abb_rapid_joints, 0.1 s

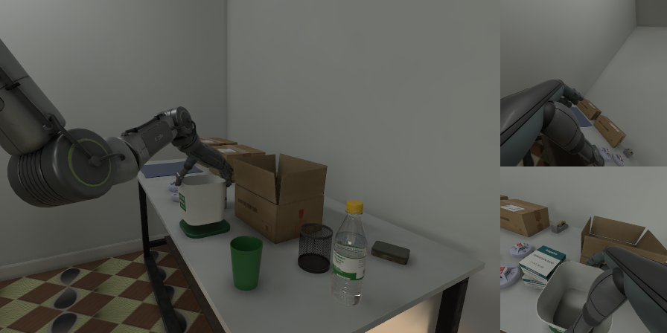R joints 19 15 85 0 -63 60, 728 -358 161, 29 30 -91, 71 -71 0, 114, tips 17 -24 140, 25 128 147, 4 127 148, -15 126 144, -33 121 123. L joints 3 28 86 127 -22 -28, 662 364 291, 55 -82 -17, -82 -50 -29, 114, tips 18 13 147, 25 -124 148, 5 -124 149, -15 -125 145, -33 -123 122. Torso joints 908. Camera -63 -742 407, 94 27 -22, 28 -96 2
T_ROB_R: MoveAbsJ [18.7,15.4,85.4,0.3,-62.7,59.8], vmax, fine, tool0;
T_ROB_R: g_MoveTo 114.2;
T_ROB_R: Set_thumb [17.3,-24.1,140.1];
T_ROB_R: Set_index [25.0,128.0,146.9];
T_ROB_R: Set_middle [4.4,127.1,147.8];
T_ROB_R: Set_ring [-15.0,126.3,144.3];
T_ROB_R: Set_little [-33.4,120.7,123.3];
T_ROB_L: MoveAbsJ [2.7,28.3,86.2,126.9,-21.8,-27.6], vmax, fine, tool0;
T_ROB_L: g_MoveTo 114.2;
T_ROB_L: Set_thumb [17.9,12.6,147.0];
T_ROB_L: Set_index [25.1,-124.1,148.4];
T_ROB_L: Set_middle [4.7,-124.5,149.1];
T_ROB_L: Set_ring [-14.9,-125.3,144.7];
T_ROB_L: Set_little [-33.4,-123.0,122.4];
Set_torso [908.4];

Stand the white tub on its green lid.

T_ROB_R: Set_thumb [16.4,-17.2,141.9];
T_ROB_R: Set_index [25.0,120.1,148.8];
T_ROB_R: Set_middle [4.7,123.8,148.5];
T_ROB_R: Set_ring [-14.2,122.5,145.2];
T_ROB_R: Set_little [-33.4,121.4,123.2];
